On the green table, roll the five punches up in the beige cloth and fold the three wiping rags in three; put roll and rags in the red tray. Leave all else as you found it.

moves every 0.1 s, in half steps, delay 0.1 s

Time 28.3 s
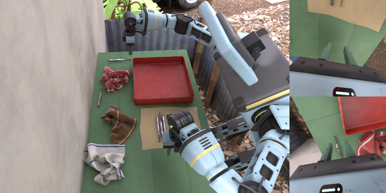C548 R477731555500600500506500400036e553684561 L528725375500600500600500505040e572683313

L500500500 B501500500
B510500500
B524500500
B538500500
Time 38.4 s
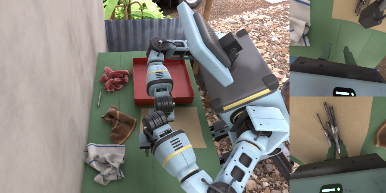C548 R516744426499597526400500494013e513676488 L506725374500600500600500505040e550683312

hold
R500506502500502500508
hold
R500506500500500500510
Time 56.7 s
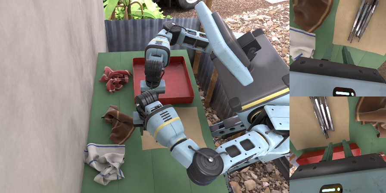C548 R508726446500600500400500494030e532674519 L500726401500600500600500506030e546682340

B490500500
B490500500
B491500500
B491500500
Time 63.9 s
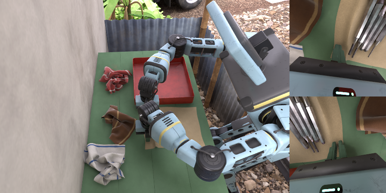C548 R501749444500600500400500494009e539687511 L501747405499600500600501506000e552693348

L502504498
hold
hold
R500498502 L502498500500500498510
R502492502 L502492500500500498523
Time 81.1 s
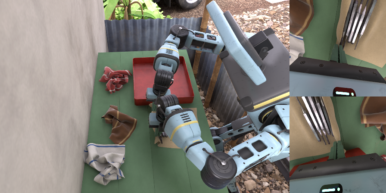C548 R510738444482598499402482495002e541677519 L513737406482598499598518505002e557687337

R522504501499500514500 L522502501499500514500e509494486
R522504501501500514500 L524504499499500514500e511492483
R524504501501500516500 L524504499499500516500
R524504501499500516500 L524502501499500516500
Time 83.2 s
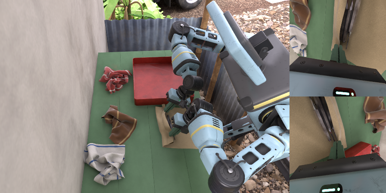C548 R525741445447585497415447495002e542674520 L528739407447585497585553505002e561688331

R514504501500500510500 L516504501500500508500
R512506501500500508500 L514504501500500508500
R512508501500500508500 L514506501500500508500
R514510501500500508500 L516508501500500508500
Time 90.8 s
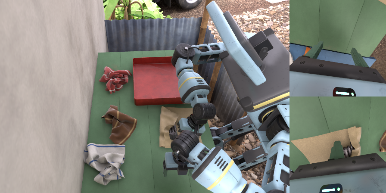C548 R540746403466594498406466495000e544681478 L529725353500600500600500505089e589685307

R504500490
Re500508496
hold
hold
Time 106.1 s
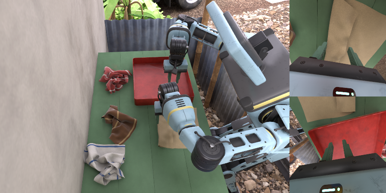C548 R536720475499600499400499494030e552680549 L522737425500600502600500505067e551686352

R542512452 L485490489516500501500
R549516438500500498500e475492449 L481490489522500501486
R552520428e471490436 L479490489526500501500
R550520426 L477492489530500501488
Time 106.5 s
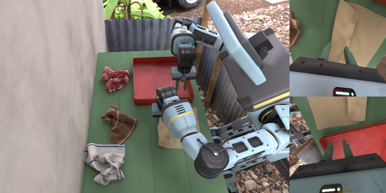C548 R546723462500600500400500494030e546678538 L518735422499599517600500505042e553688345

R542524430500500500500 L478494491530500501500
R535524436 L480496493528498501491
R527526443 L484500495526498501500
R519530447 L486504495526500501492
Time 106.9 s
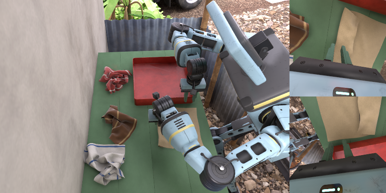C548 R555729447500600500400500494030e541679523 L514734421498593537600500506021e558694337

R515534449 L488508497526500501500e519526471
R513536449 L488512497526500501495e519526473
R512538453 L490514498526500501500
R510536458 L490514498524500501494
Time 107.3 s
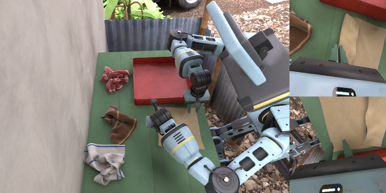C548 R558737436500600500400500494030e539683511 L511736420497584555600500505005e562701331

R510530464 L492514498520500501500
R507524470e500506466 L494510500516500501500
R503514484 L496506500
R500504496 L500502500504500500500
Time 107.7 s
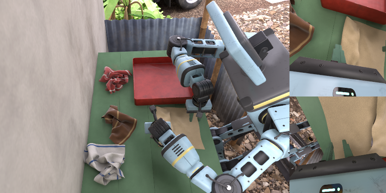C548 R559742430500600500400500494030e539685504 L510739419497577564600500505000e564705329

hold
hold
R500506500500500500503 L500504502
R500512500 L500510504
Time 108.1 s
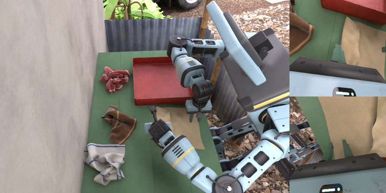C548 R559743430500600499400500494031e539685505 L510739420497576565600500505000e565706329

R500516500 L502516506
R500520500 L502518508
R500522500 L502518508
R502520500 L502516506
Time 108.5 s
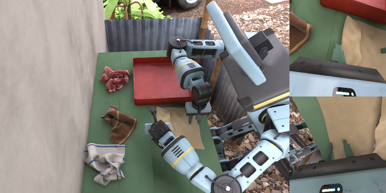C548 R559747430500600500400500494033e539688504 L510743421497576565600500505000e564708330

R500518500 L502514504
R500514500 L500512504
R500510500
L500504500
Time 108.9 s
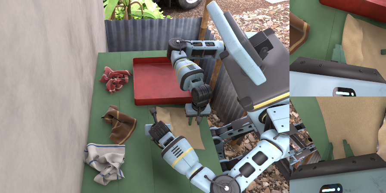C548 R560748430500600499400500494033e539689504 L510745422497576565600500505000e564709330

hold
hold
R500508500500500500497 L500500500
R500504500500500500492
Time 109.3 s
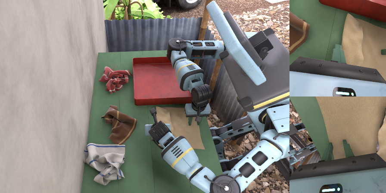C548 R560748430500600500400500494030e539689504 L510745422497576565600500505000e564709330

R498504500
R498504500500500502496
hold
R498504500
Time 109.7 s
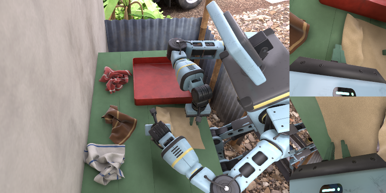C548 R560748430500600500400500494022e539689504 L510745422497576565600500505000e564709330

R498504500500500500496
hold
hold
R498504500500500502495
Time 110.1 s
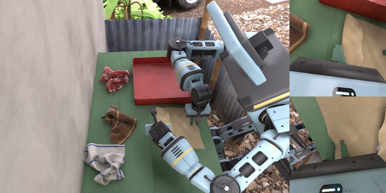C548 R560748430500600500400500494018e539689504 L510745422497576565600500505000e564709330

hold
R498504500
R498504500500500500496
hold
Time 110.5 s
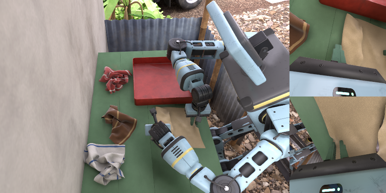C548 R559748430500600500400500494010e539689504 L510745422497576565600500505000e564709330

R498504500
R498504502500502500497
R498504502
R498504500500500500504
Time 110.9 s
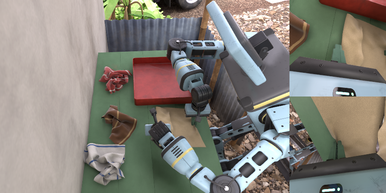C548 R559748430500600499400500495003e539689504 L510745422497576565600500505000e564709330

R498504500500500500495
hold
hold
hold
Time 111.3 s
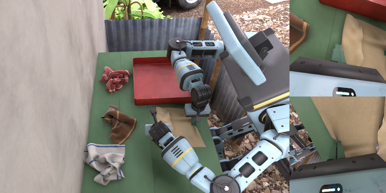C548 R559748430500600499400500495002e539689504 L510745422497576565600500505000e564709330

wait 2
R496494500
R494484500
R492474500
R492468500
R490466502
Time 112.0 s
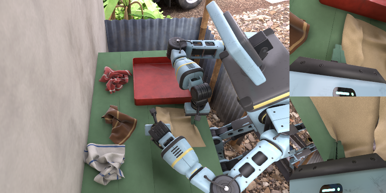C548 R558744430500600499400500495002e539686505 L510745422497576565600500505000e564709330

R488464501
R486462499
R482464499498500500500
R476462499494500500500
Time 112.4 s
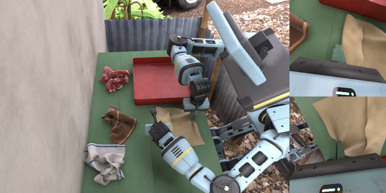C548 R555736430500600499400500495002e539682506 L510745422497576565600500505000e564709330

R470462499492500500500
R468464498492498500500
R468468498494500500500
R468470496494500502500
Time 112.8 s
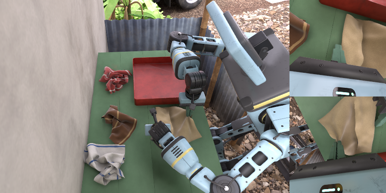C548 R548728430500600494400500494002e539680509 L510745422497576565600500505000e564709330

R468474498492500502500
R464478498492500500500
R462480498492500500500e502494510
R462480498492500500500e502494508
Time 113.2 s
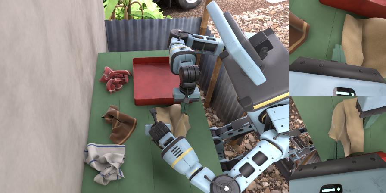C548 R541723429500599488400500494002e540679512 L510745422497576565600500505000e564709330

R464480498492500500500e502496510
R470486499494500500500
R478490499494500502500
R488492499
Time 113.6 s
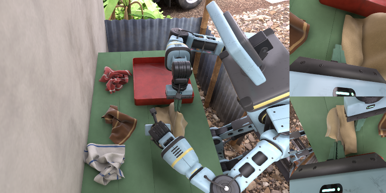C548 R533720429501599483400500494002e540679513 L510745422497576565600500505000e564709330

R496496500
hold
hold
hold
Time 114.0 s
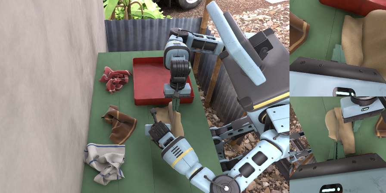C548 R532719429500598482400499494002e540679514 L510745422497576565600500505000e564709330

hold
hold
hold
hold
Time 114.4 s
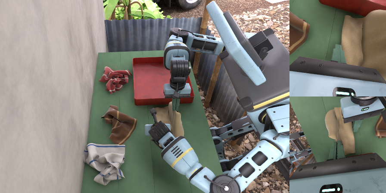C548 R532719429500598482400499494002e540679514 L510745422497576565600500505000e564709330

hold
hold
hold
hold
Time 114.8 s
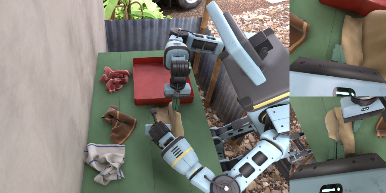C548 R532719429500598482400499494002e540679514 L510745422497576565600500505000e564709330

hold
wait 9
R492498500498500498500
R484496499496500498500
R478494501494500500500
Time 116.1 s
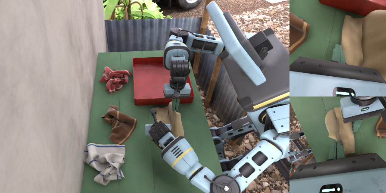C548 R531719428501598481400500494002e540679514 L510745422497576565600500505000e564709330

R474494501492500502500
R472492501492500500500
R470492499494500500500
R472494499494500500500
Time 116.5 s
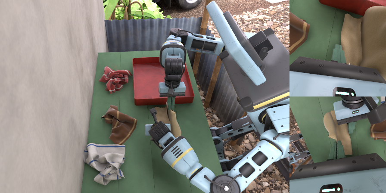C548 R526717429501597476400500494002e540680515 L510745422497576565600500505000e564709330

R474496499
R474498501498500502500
R476500501
R476504501
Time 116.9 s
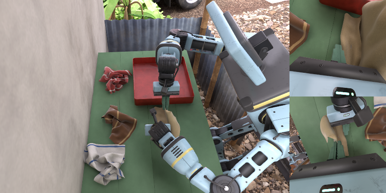C548 R520717428501596474400500494002e540681515 L510745422497576565600500505000e564709330

R476506501
R476506499
R478506499
R482506501
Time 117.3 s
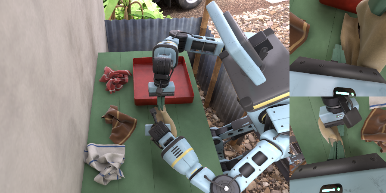C548 R514719428501597474400500494002e539682513 L510745422497576565600500505000e564709330

R486504501
hold
R498500500
hold
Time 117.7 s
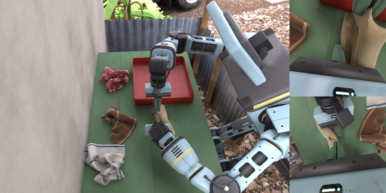C548 R512720429501597474400500494002e539683513 L510745422497576565600500505000e564709330

hold
hold
hold
R492502500
R484506501
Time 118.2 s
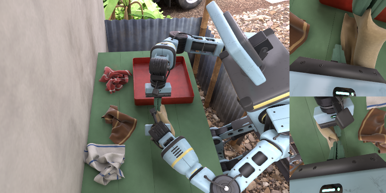C548 R512720428501597474400499494002e539683512 L510745422497576565600500505000e564709330

R478508503
R474510503
R474512501
R478512501
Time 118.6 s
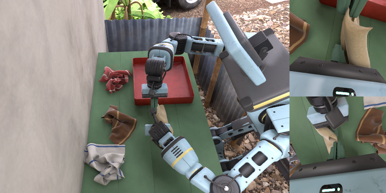C548 R507722429501597474400500494002e539684511 L510745422497576565600500505000e564709330

R480514503498500500500
R480516503494500500500
R480516501492500502500
R482516501490502502500
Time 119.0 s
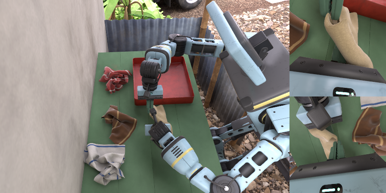C548 R502725429502596471400500494002e539687511 L510745422497576565600500505000e564709330

R486514501492500500500
R488512501492500500500
hold
hold
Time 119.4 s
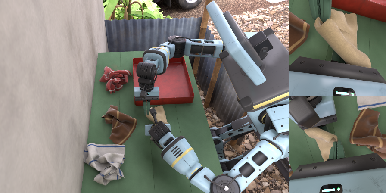C548 R500729429502594466400500495002e539690513 L510745422497576565600500505000e564709330

hold
R500500500
hold
L500500498
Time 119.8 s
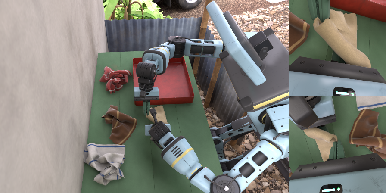C548 R500728429501594465400500495002e539690513 L510745422497576565600500505000e564709330

R500502500 L499500488
R500504500 L495498476
R498506500498500500500 L492498466
R498508500 L492498460
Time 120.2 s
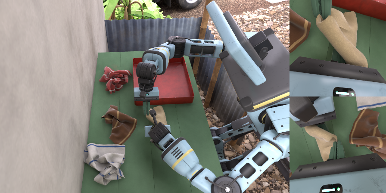C548 R500729429501594465400500495002e539690513 L510745419497576565600500505000e566709328

R498510500 L494496456e515490479
R498510500498500500500 L496496452
R498510500 L499494444498500500500
R496512500496500500500 L501494436496500500500
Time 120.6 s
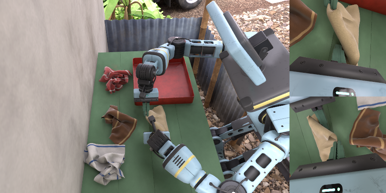C548 R499731429502593464400500495002e539692513 L509744408497576565600500505000e570708323

R496516498496500500500 L501490430494500500500
R496518498496500500500 L502488428492500500500
R498518498494500500500 L503484440490500500500
R498518498494500500500 L504482458488500499510e511478487
